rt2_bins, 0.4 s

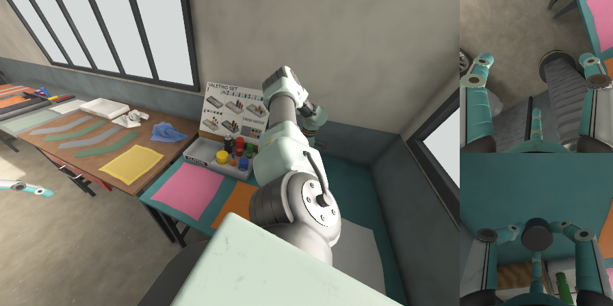R 48 -757 109, 0 0 -100, 62 78 0, 45, tips 0 -30 146, 28 16 146, -26 16 146. L 550 46 347, 0 0 -100, 0 -100 0, 142, tips 0 82 147, 71 -41 147, -71 -41 147. Base. Head -60 42. Camera 67 -76 664, 37 -64 -67, -87 -50 0

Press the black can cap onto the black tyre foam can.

0 176 147 160 128 128 128 200 128 128 128 128 128 128 128 128 128 128 128 128 128 128 128 0 128 128 128 128 128 128 128 128 128 128 128 128 128 128
